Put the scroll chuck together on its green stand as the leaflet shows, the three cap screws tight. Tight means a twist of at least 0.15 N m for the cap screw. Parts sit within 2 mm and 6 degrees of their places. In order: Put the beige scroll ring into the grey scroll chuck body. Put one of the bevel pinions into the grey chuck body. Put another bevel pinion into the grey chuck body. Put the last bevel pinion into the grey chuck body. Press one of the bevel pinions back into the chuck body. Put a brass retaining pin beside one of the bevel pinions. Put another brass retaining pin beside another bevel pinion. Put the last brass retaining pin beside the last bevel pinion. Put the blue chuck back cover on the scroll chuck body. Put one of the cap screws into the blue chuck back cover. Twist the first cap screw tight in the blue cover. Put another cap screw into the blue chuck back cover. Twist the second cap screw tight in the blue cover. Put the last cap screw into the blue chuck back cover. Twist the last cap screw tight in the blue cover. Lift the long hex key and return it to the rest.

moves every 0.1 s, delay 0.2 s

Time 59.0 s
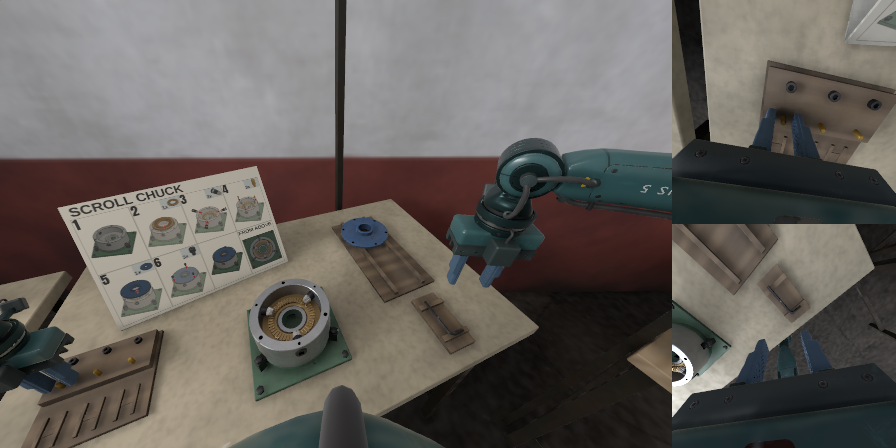C537 R560587318500600500599500488046e621526274 L372627291500600499593501537019e367542223

hold
hold
hold
hold
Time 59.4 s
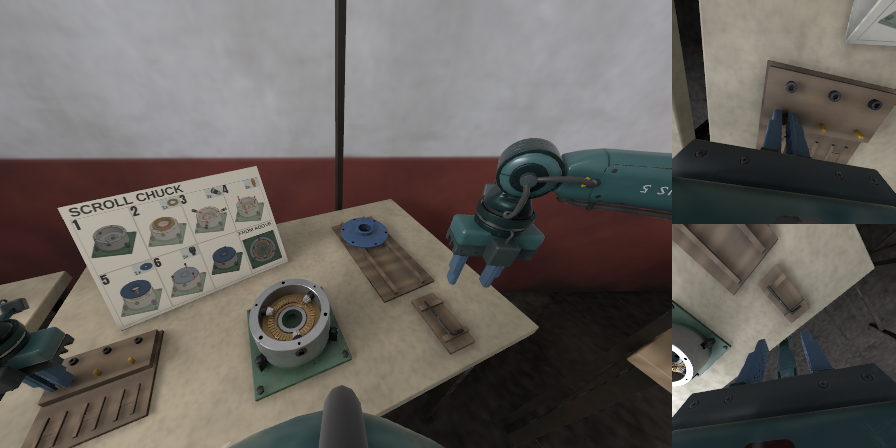C537 R560587318500600500599500488046e621526274 L372627291500600499593501537007e367542223

hold
L501492501
L503485501
L512486501
L523489502
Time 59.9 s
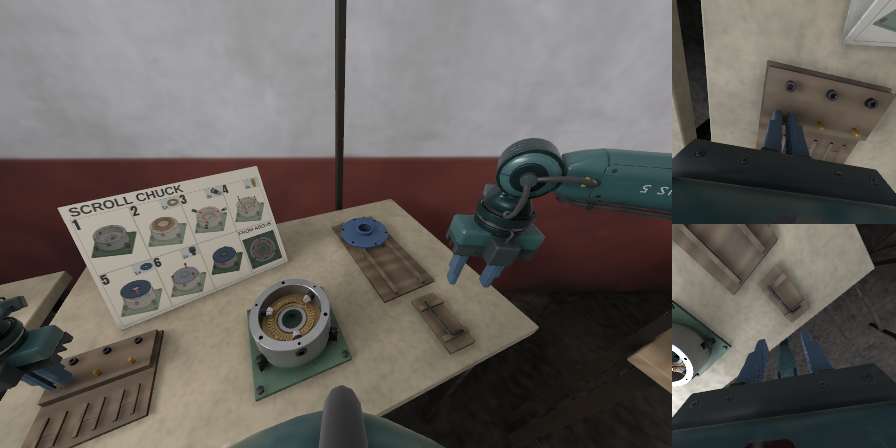C537 R560587318500600500599500488046e621526274 L373624292500600499593501537007e367542222

L537487504e499504505
L548485505e498506510
L555483506
L558482506500500499500
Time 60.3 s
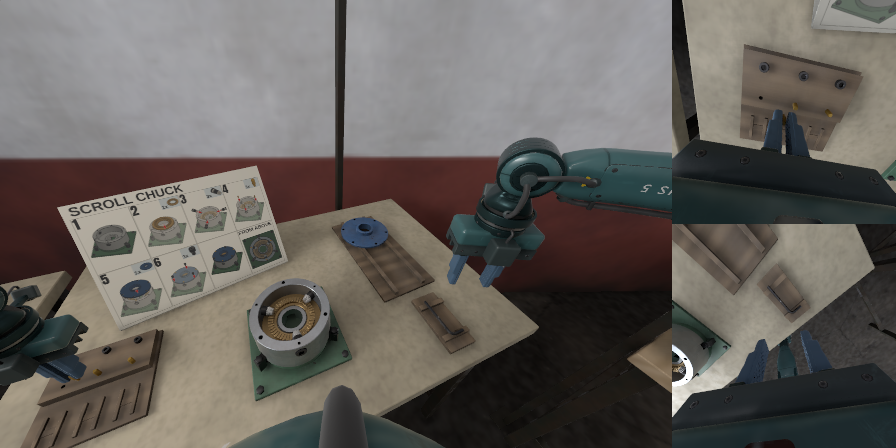C537 R560587318500600500599500488046e621526274 L388618293499600500593501537007e367543224

L558482506
L558482505
L559483505
L559483506
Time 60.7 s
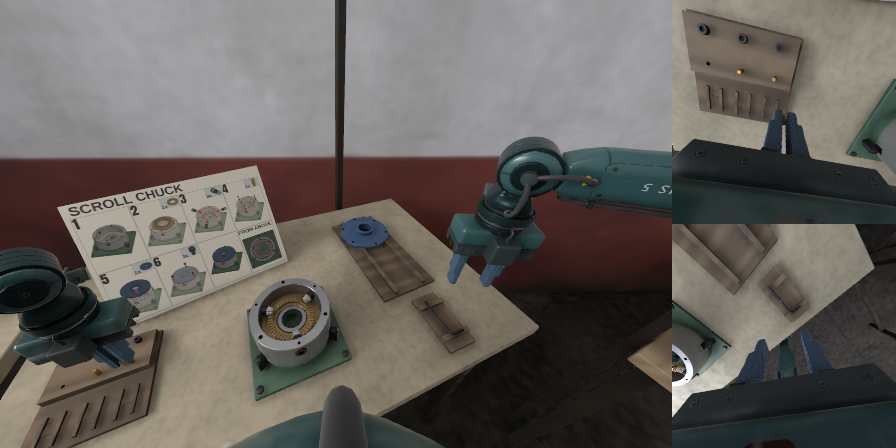C537 R560587318500600500599500488046e621526274 L410611295499600500593501537007e366544234

L558483506e513503562
L559485506
L560489506
L561493506
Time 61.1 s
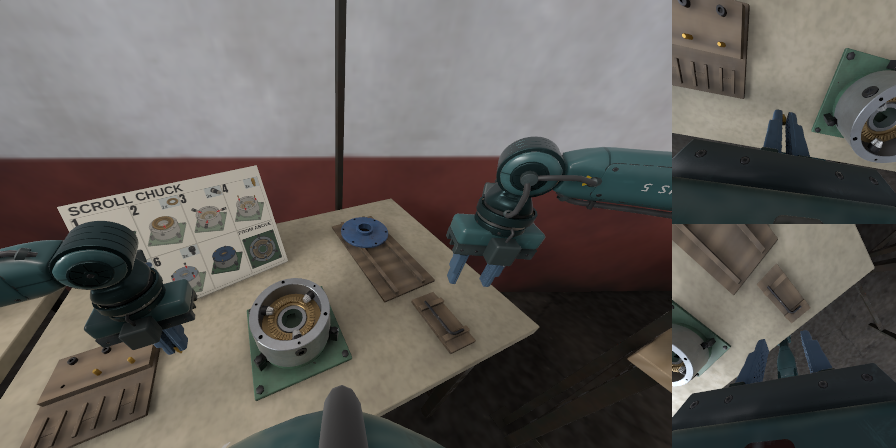C537 R560587318500600500599500488046e621526274 L436603298499600500593501537007e370547258

L561498506
L560502506e551500555
L556506505
L548507505
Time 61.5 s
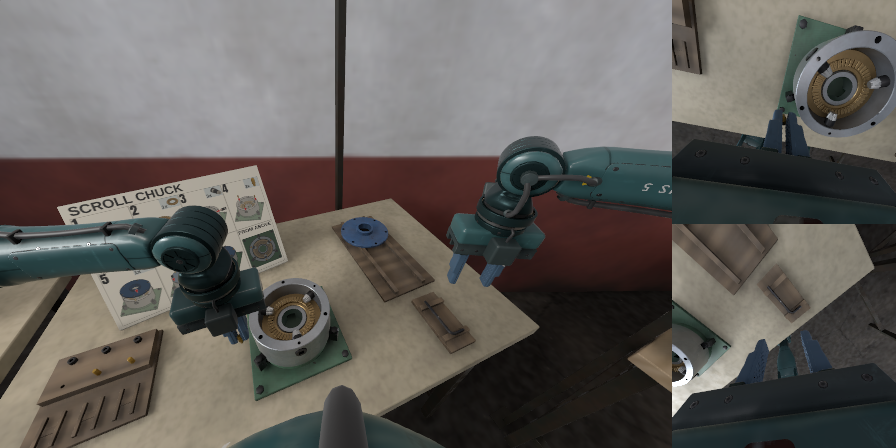C537 R560587318500600500599500488046e621526274 L463601300499600499593501537007e386548288

L535506503
L523504502
L511502502
L503500501
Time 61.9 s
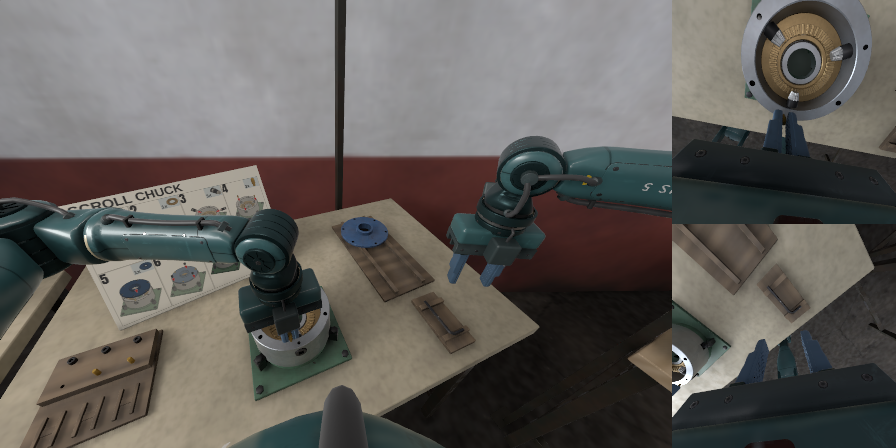C537 R560587318500600500599500488046e621526274 L481603302499600500593501537007e406549303

L500500500
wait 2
L500503500
L500506500501500500500
L500507500
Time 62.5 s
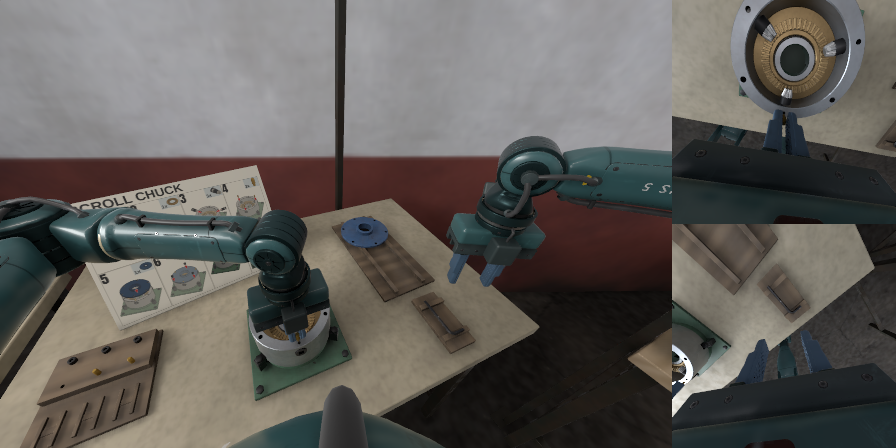C537 R560587318500600500599500488046e621526274 L483603302500600500593500537007e408550305

L500506500
L500506500
L500507500
hold
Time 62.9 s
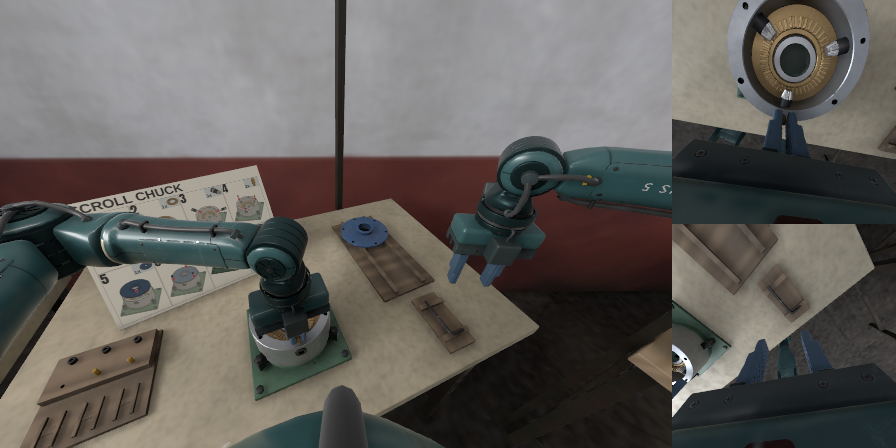C537 R560587318500600500599500488046e621526274 L483606302500600501593500537007e408551305

L500501500
hold
hold
L500501500500500500510
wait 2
